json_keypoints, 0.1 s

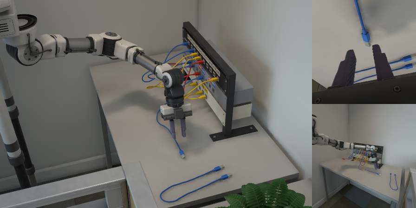R 728 -298 85, -3 -33 -94, 100 -7 0, 28. Base. Camera 298 -1448 1111, 23 78 -58, 95 -31 -4
{"arm": {"points": [731.6, -258.5, 197.6, 704.3, -296.8, 84.6, 752.4, -300.2, 84.4]}, "base": [0.0, 0.0, 0.000]}

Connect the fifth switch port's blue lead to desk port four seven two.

{"arm": {"points": [731.8, -260.8, 189.6, 704.5, -299.0, 76.6, 752.7, -302.4, 76.4]}, "base": [0.1, 0.0, 0.000]}
